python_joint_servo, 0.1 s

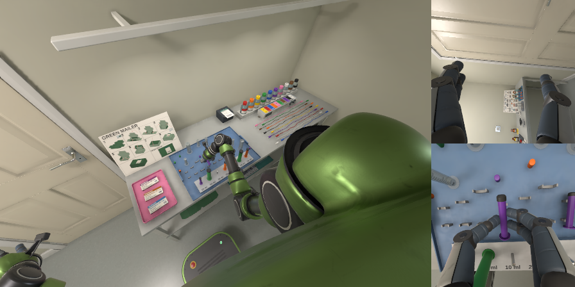R joints 18 7 91 44 -96 70, 556 -274 76, 30 3 -95, 4 -100 -1, 7, tips 0 -12 144, 12 12 146, -12 12 146. L joints 34 -12 143 0 -80 0, 467 483 388, 83 56 0, 0 0 -100, 126, tips 0 75 145, 12 -74 147, -12 -74 147. Torso joints 750. Base. Head -33 52. Camera 96 -41 899, 52 -34 -78, -55 -84 0
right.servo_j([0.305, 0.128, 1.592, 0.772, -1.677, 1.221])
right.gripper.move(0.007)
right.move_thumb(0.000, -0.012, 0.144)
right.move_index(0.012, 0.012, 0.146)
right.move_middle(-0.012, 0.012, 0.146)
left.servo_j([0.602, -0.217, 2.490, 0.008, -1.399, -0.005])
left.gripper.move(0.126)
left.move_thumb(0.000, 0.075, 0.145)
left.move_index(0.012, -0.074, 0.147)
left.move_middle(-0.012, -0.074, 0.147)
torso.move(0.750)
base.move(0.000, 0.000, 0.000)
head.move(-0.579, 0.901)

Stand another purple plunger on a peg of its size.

right.servo_j([0.359, 0.013, 1.744, 0.865, -1.603, 1.062])
right.gripper.move(0.000)
right.move_thumb(0.000, 0.005, 0.136)
right.move_index(0.012, -0.002, 0.140)
right.move_middle(-0.012, -0.001, 0.140)
left.servo_j([0.601, -0.216, 2.489, 0.007, -1.399, -0.005])
